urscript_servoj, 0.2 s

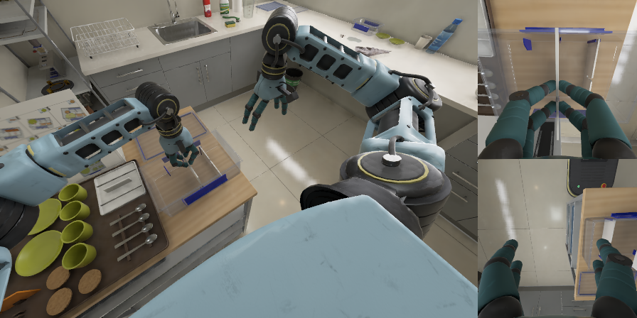R joints 62 75 -45 118 -88 109 131, 399 -332 230, 0 0 -100, 0 100 0, 112, tips 19 -66 131, 19 66 131, -19 66 131, -19 -66 131. L joints 86 5 -88 80 -95 91 -12, 453 -54 139, 1 1 -100, 5 -100 -1, 0, tips 19 7 131, 19 -7 131, -19 -7 131, -19 8 131. Torso joints 711. Base. Camera 113 -41 578, 46 -31 -83, -55 -83 0
servoj([1.0769, 1.3096, -0.7857, 2.0604, -1.5368, 1.8969, 2.2779]) # right
rq_move(0) # right
set_thumb([0.019, -0.066, 0.131]) # right
set_index([0.019, 0.066, 0.131]) # right
set_middle([-0.019, 0.066, 0.131]) # right
set_ring([-0.019, -0.066, 0.131]) # right
servoj([1.4994, 0.0872, -1.5424, 1.4032, -1.6556, 1.5910, -0.2061]) # left
rq_move(255) # left
set_thumb([0.019, 0.007, 0.131]) # left
set_index([0.019, -0.007, 0.131]) # left
set_middle([-0.019, -0.007, 0.131]) # left
set_ring([-0.019, 0.008, 0.131]) # left
set_torso([0.711])
set_base([0.000, 0.000, 0.0000])

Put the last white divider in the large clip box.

servoj([1.4851, 0.0871, -1.5554, 1.4027, -1.6674, 1.5747, -0.2244]) # left
set_thumb([0.019, -0.003, 0.126]) # left
set_index([0.019, 0.008, 0.123]) # left
set_middle([-0.019, 0.009, 0.123]) # left
set_ring([-0.019, -0.007, 0.123]) # left
